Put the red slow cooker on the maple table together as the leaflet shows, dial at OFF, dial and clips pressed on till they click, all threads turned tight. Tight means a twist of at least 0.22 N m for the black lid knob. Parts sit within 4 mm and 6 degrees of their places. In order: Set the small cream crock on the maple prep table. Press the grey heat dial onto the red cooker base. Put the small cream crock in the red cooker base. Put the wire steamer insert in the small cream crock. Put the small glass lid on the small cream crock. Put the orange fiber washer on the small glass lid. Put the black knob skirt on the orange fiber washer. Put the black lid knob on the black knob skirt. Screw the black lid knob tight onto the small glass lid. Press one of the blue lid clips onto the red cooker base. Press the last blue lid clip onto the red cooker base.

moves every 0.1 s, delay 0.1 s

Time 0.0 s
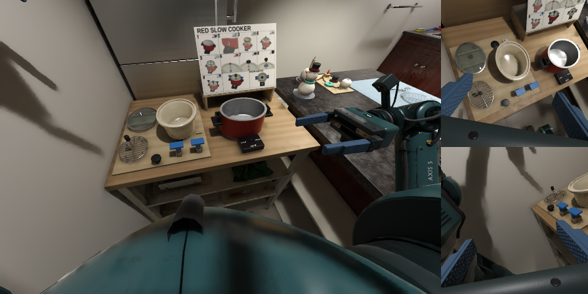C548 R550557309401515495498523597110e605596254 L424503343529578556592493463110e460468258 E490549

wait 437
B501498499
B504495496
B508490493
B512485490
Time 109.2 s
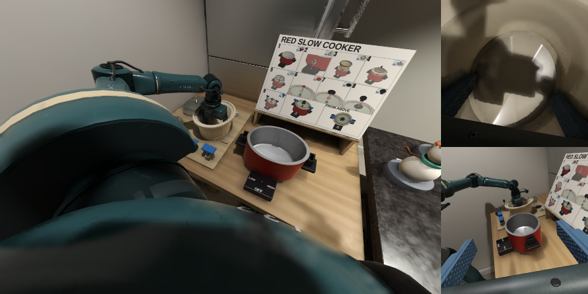C548 R620540280425517563564500576110e611569204 L494619389504600506583500444103e431545345 E550549

hold
hold
hold
hold
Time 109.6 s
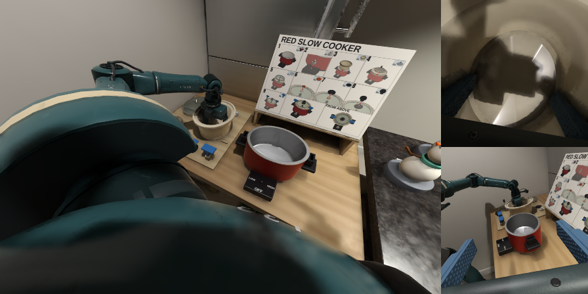C548 R620540280425517563564500576110e611569204 L494619389504600506583500444103e431545345 E550549

hold
hold
hold
hold
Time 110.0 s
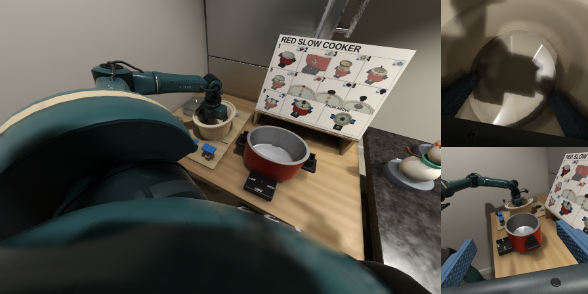C548 R620540280425517563564500576110e611569204 L494619389504600506583500444103e431545345 E550549

hold
hold
hold
hold
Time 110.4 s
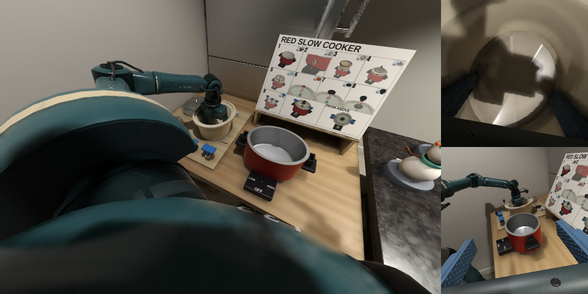C548 R620540280425517563564500576110e611569204 L494619389504600506583500444103e431545345 E550549

hold
hold
L501485499
L502468498
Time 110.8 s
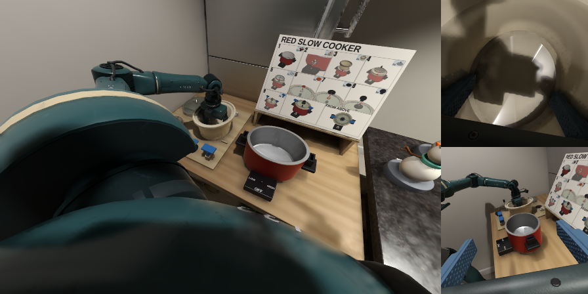C548 R620541281425518563564500576110e611569204 L493617388503600505583500444103e431545345 E550549

L507451497
L510444493
L514443489500499500500
L518447486
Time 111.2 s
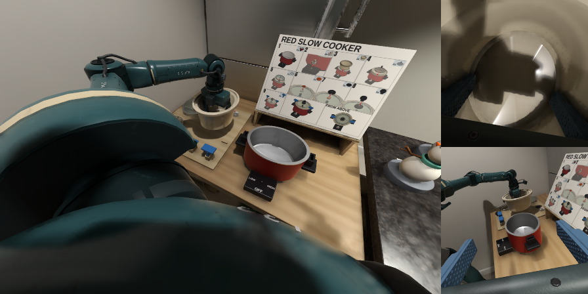C548 R620540280425518563564500577110e611569204 L497596385503600505584500445103e430541345 E550549

L526455479e514496508
L533465471501499500500e520497510
L539478466
L541490464
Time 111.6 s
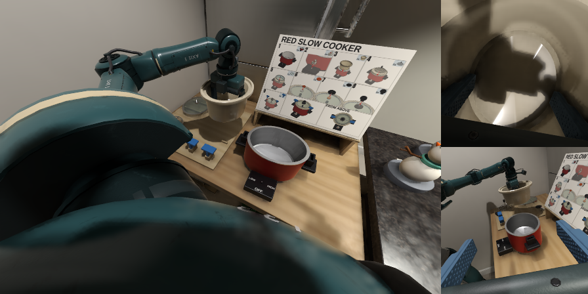C548 R620540280425518563564500576110e611569204 L511582374503600506584501446103e438541349 E550549

L542495463500500499500
L542496463
L543496463
L542497463500500500500
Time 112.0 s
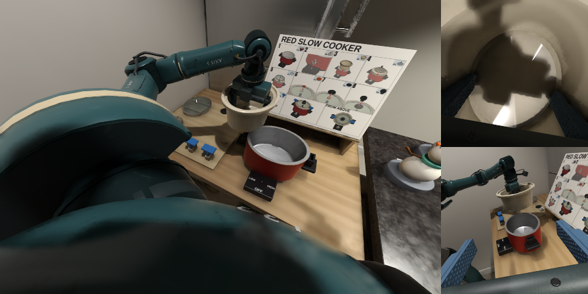C548 R620540280425518563564500576110e611569204 L529582358503600506585501447103e454544353 E550549

L542497463
L541497463
L541497463499499499500e545494499
L541497463e546489496
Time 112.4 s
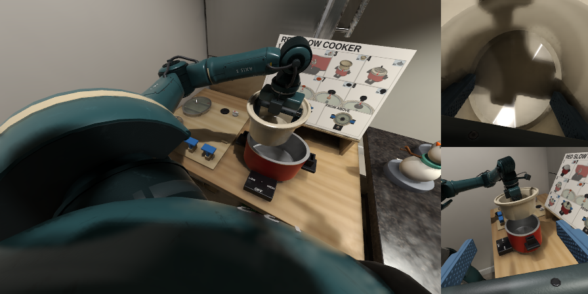C548 R620540280425518563564500576110e611569204 L548582342503600506585500448103e475545354 E550549

L542496463e549491492
L542497463500500500500
L541497463e546491486
L541497462500500499500e547485482
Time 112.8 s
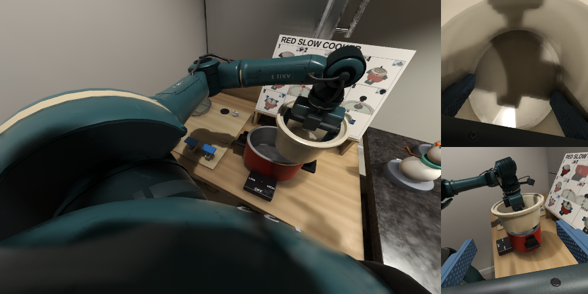C548 R620541280425518563564500576110e611569204 L566582326502600505586501449103e496542349 E550549

L541496463
L542498464500500499500
L541505465500499499500
L538514466
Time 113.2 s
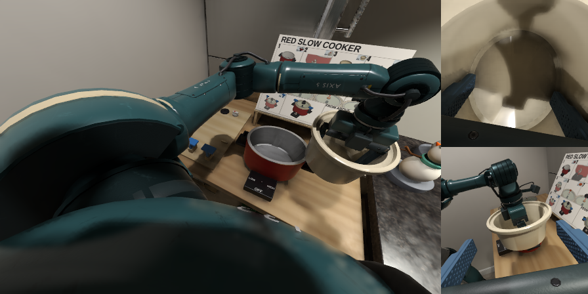C548 R620541280425518563564500576110e611569204 L584584311503600506586500450103e515540339 E550549

L532527471
L525538478500500499500
L517546485
L512548490
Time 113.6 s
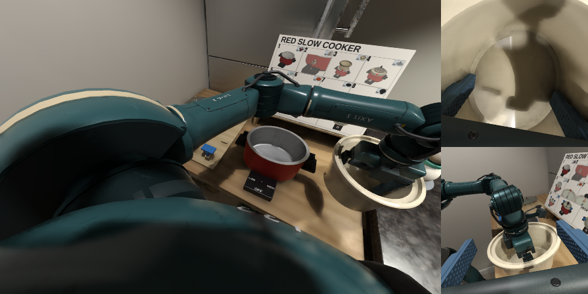C548 R620541280425518563564500576110e611569204 L596600301503600506587500450103e526547328 E550549

L508544492500499499500
L506534494
L503518497500500500500
hold
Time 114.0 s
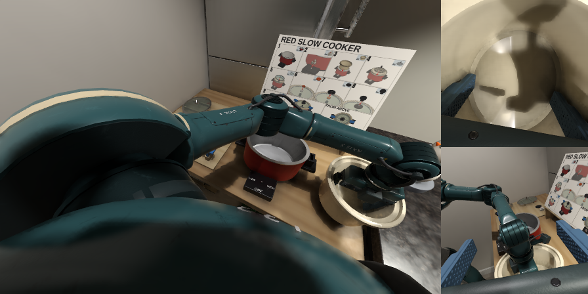C548 R620541280425518563564500576110e611569204 L599616298503600506587501451103e528555323 E550549

L499497501
hold
hold
hold
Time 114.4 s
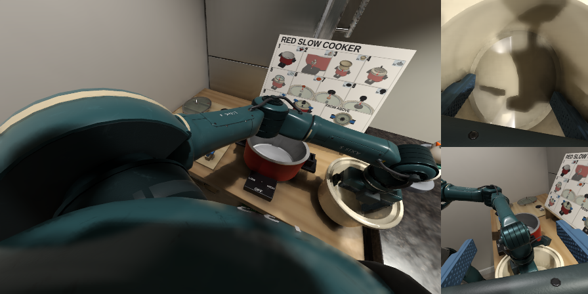C548 R620541280425517563564500576110e611569204 L599616298503600506587500451103e528555323 E550549

hold
hold
hold
hold
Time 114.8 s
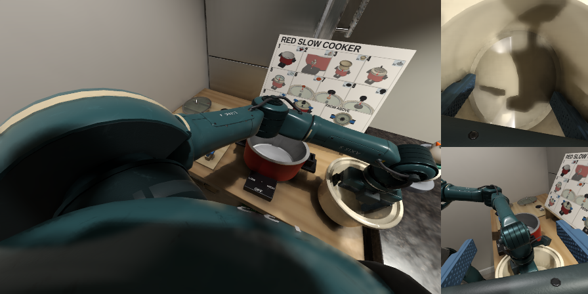C548 R620541280425517563564500576110e611569204 L599616298503600506587500451103e528555323 E550549

hold
hold
hold
hold
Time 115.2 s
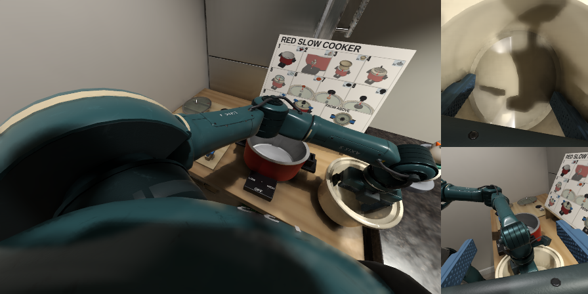C548 R620541280425517563564500576110e611569204 L599616298503600506587500451103e528555323 E550549

hold
hold
hold
hold
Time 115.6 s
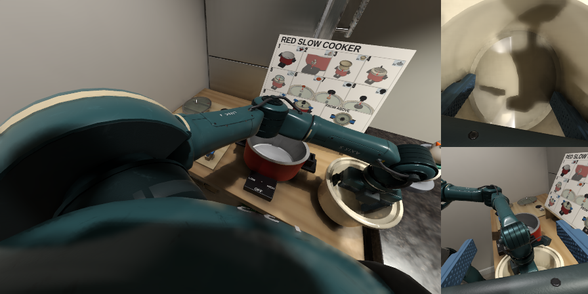C548 R620541280425517563564500576110e611569204 L599616298503600506587500451103e528555323 E550549

hold
hold
L500505499
L500512499
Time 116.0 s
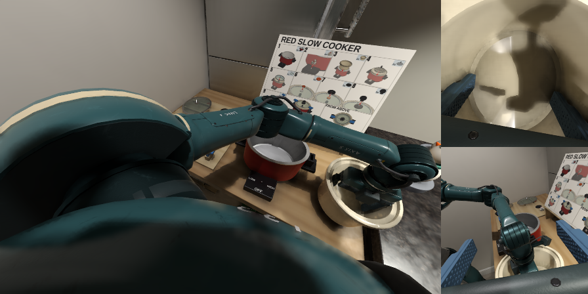C548 R620541280425517563564500576110e611569204 L599617298503600506587500451103e528555323 E550549

L500512499
L500507500
L499506500
L499508499
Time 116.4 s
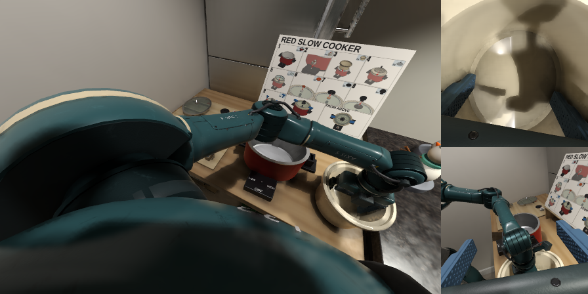C548 R620540280425518563564500576110e611569204 L599621298503600506587500451103e528557322 E550549

L499509499
hold
hold
hold
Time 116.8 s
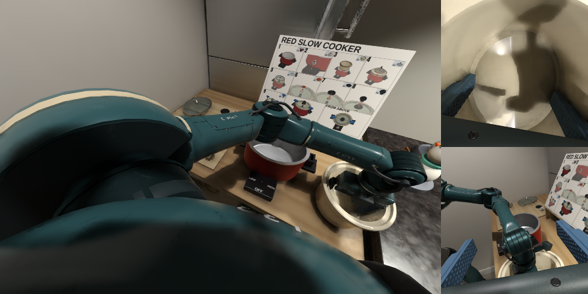C549 R617542281425518563564500577110e609571205 L597623299503600506587500451103e526559323 E550549

hold
hold
hold
hold
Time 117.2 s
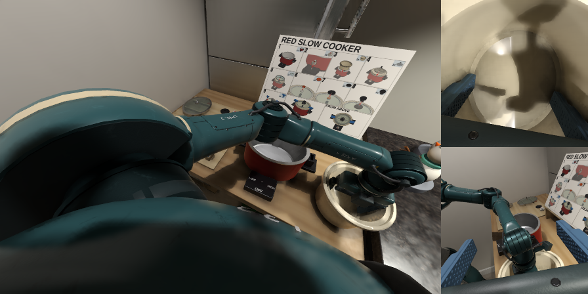C549 R617542281425518563564500577110e609571205 L597623299503600506587500451104e526559323 E550549

hold
hold
hold
hold
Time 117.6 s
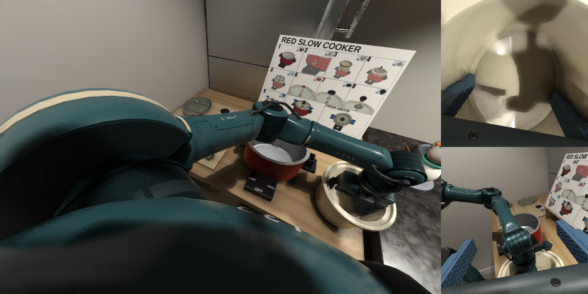C549 R617542281425518563564500577110e609571205 L597623299503600506587500451104e526559323 E550549

hold
hold
hold
hold
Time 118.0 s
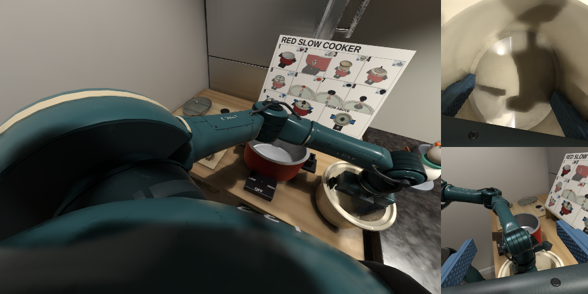C549 R617542281425518563564500577110e609571205 L597623299503600506587500451104e526559323 E550549

hold
hold
hold
hold
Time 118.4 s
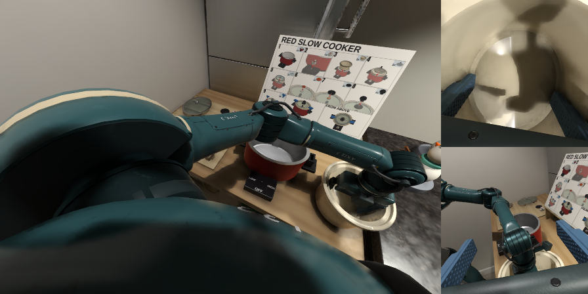C549 R617542281425518563564500577110e609571205 L597623299503600506587500451104e526559323 E550549

hold
hold
hold
hold
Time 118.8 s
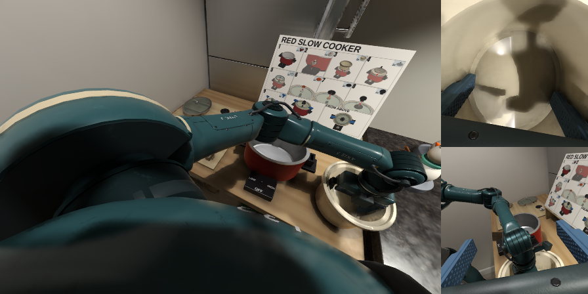C549 R617542281425518563564500577110e609571205 L597623299503600506587500451104e526559323 E550549

hold
hold
hold
hold
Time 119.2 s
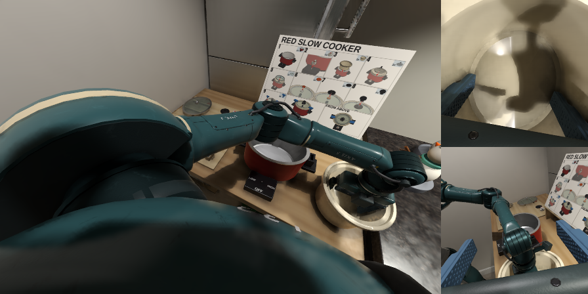C549 R617542281425518563564500577110e609571205 L597623299503600506587500451104e526559323 E550549

hold
hold
hold
hold
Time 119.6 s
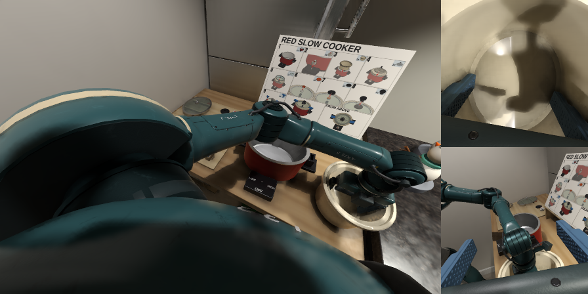C549 R617542281425518563564500577110e609571205 L597623299503600506587500451104e526559323 E550549

hold
hold
hold
hold
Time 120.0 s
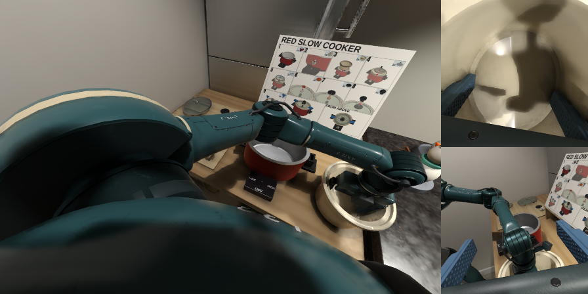C549 R617542281425518563564500577110e609571205 L597623299503600506587500451104e526559323 E550549

hold
hold
hold
hold
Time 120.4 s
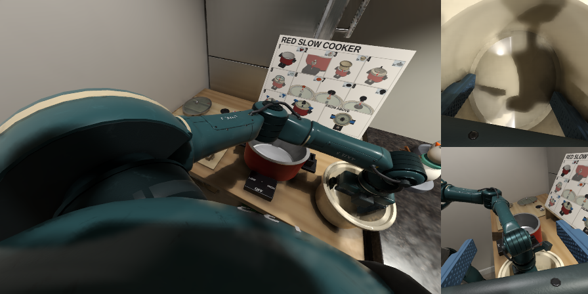C549 R617542281425518563564500577110e609571205 L597623299503600506587500451104e526559323 E550549

hold
hold
hold
hold
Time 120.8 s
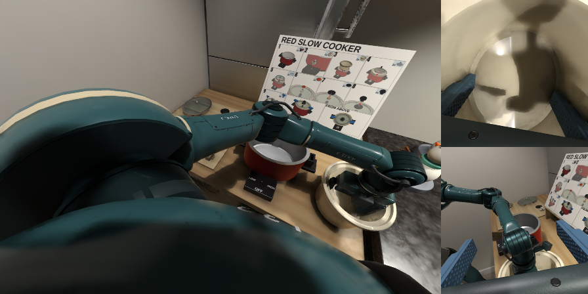C549 R617542281425518563564500577110e609571205 L597623299503600506587500451104e526559323 E550549

hold
hold
hold
hold
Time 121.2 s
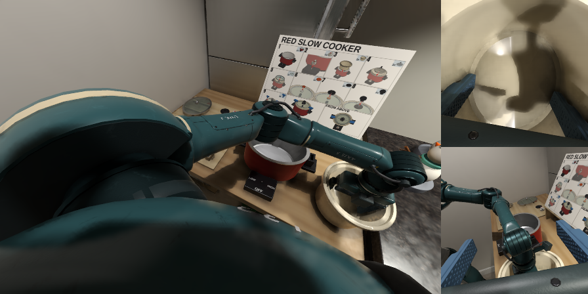C549 R617542281425518563564500577110e609571205 L597623299503600506587500451104e526559323 E550549

hold
hold
hold
hold
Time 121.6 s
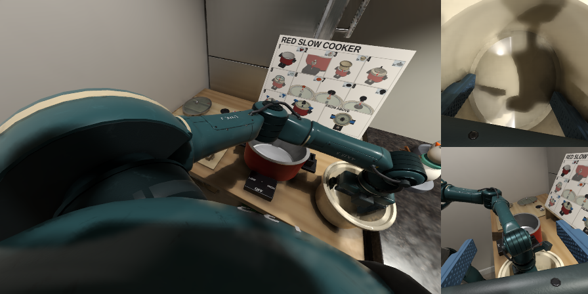C549 R617542281425518563564500577110e609571205 L597623299503600506587500451103e526559323 E550549

hold
hold
hold
hold
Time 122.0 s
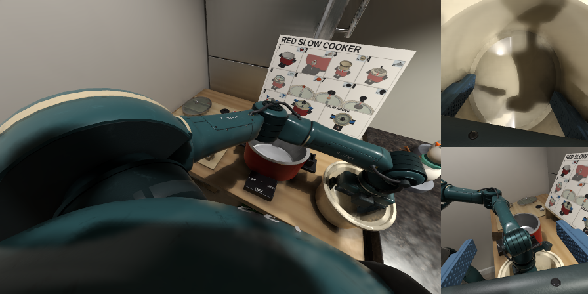C549 R617542281425518563564500577110e609571205 L597623299503600506587500451103e526559323 E550549

hold
hold
hold
hold
hold
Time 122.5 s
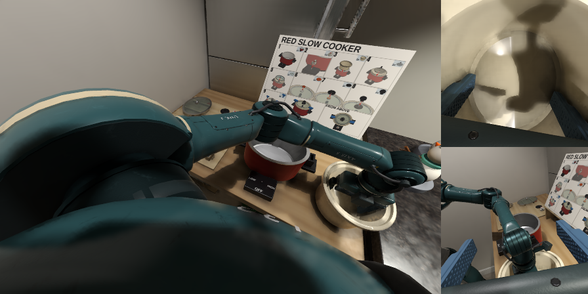C549 R617542281425518563564500577110e609571205 L597623299503600506587500451103e526559323 E550549

hold
hold
hold
hold
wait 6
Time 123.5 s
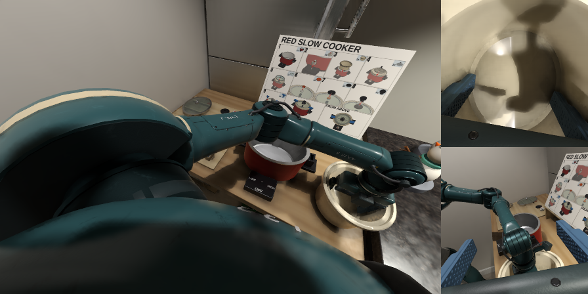C549 R617542281425518563564500577110e609571205 L597623299503600506587500451103e526559323 E550549

hold
hold
hold
hold
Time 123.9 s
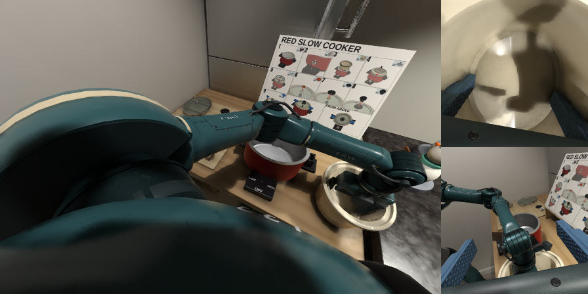C549 R617542281425518563564500577110e609571205 L597623299503600506587500451103e526559323 E550549

hold
hold
hold
hold
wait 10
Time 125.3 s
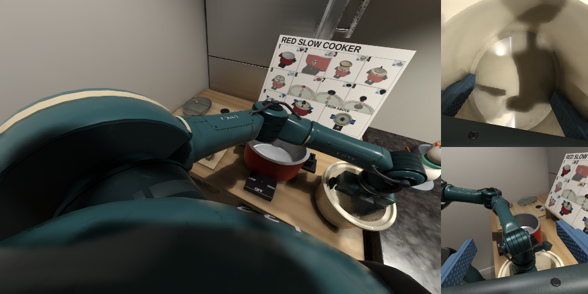C549 R617542281425518563564500577110e609571205 L597623299503600506587500451103e526559323 E550549

hold
hold
hold
hold
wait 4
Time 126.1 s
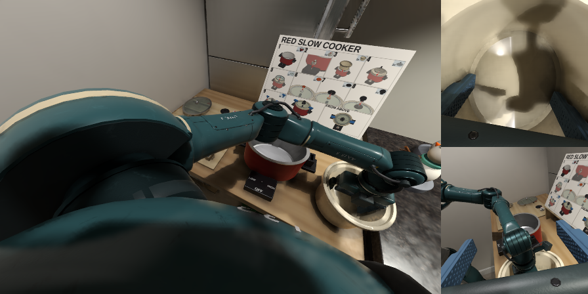C549 R617542281425518563564500577110e609571205 L597623299503600506587500451103e526559323 E550549

hold
hold
hold
hold
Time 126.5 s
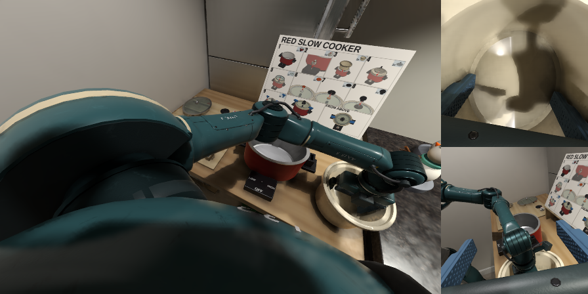C549 R617542281425518563564500577110e609571205 L597623299503600506587500451103e526559323 E550549

hold
hold
hold
hold
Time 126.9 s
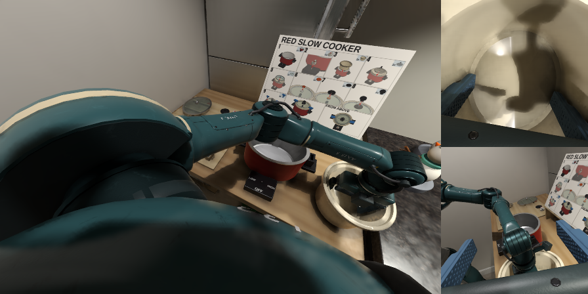C549 R617542281425518563564500577110e609571205 L597623299503600506587500451103e526559323 E550549

hold
hold
hold
hold
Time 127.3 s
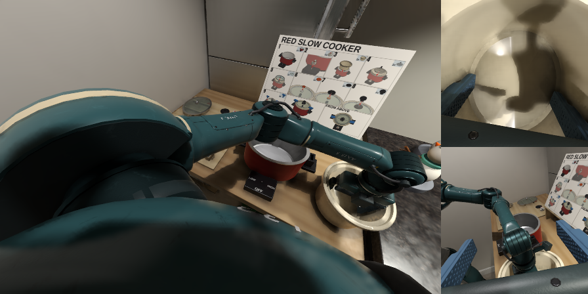C549 R617542281425518563564500577110e609571205 L597623299503600506587500451103e526559323 E550549

hold
hold
hold
hold
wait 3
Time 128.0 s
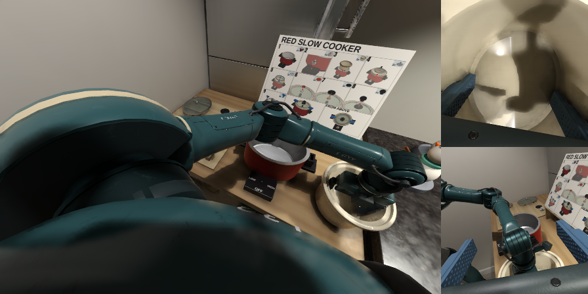C549 R617542281425518563564500577110e609571205 L597623299503600506587500451103e526559323 E550549

hold
hold
hold
hold
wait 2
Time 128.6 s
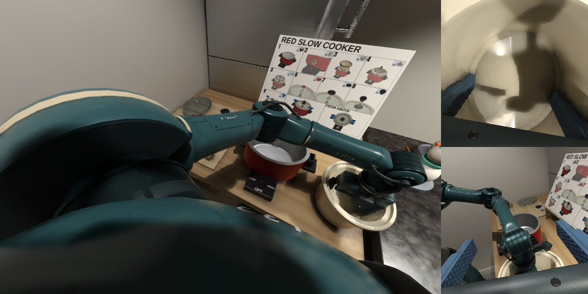C549 R617542281425518563564500577110e609571205 L597623299503600506587500451103e526559323 E550549

hold
hold
hold
hold
hold
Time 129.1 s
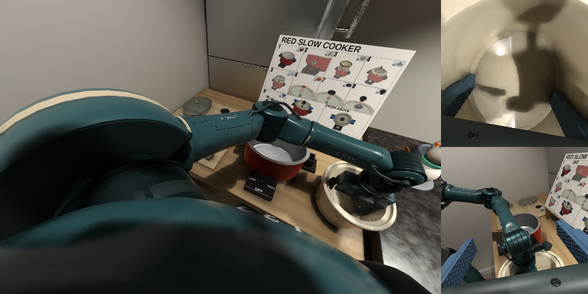C549 R617542281425518563564500577110e609571205 L597623299503600506587500451103e526559323 E550549

hold
hold
hold
hold
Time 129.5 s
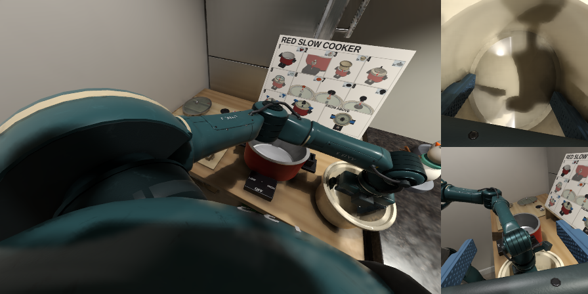C549 R617542281425518563564500577110e609571205 L597623299503600506587500451103e526559323 E550549

hold
hold
hold
hold
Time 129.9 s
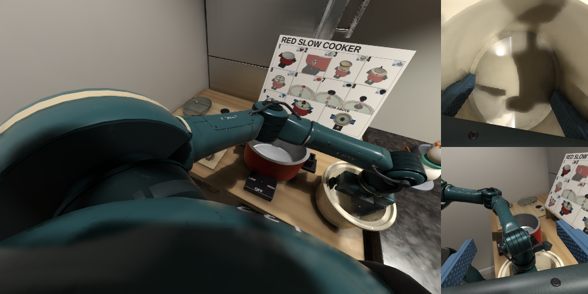C549 R617542281425518563564500577110e609571205 L597623299503600506587500451103e526559323 E550549

hold
hold
hold
hold
hold
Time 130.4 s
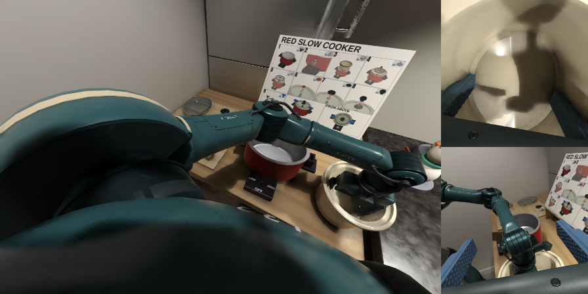C549 R617542281425518563564500577110e609571205 L597623299503600506587500451103e526559323 E550549

hold
hold
hold
hold
hold
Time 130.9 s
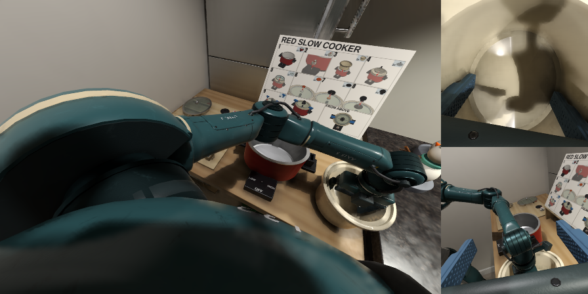C549 R617542281425518563564500577110e609571205 L597623299503600506587500451103e526559323 E550549

hold
hold
hold
hold
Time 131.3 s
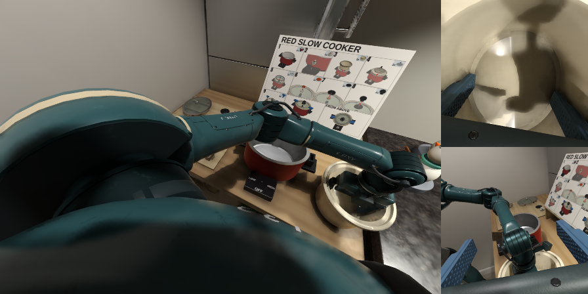C549 R617542281425518563564500577110e609571205 L597623299503600506587500451103e526559323 E550549

hold
hold
hold
hold
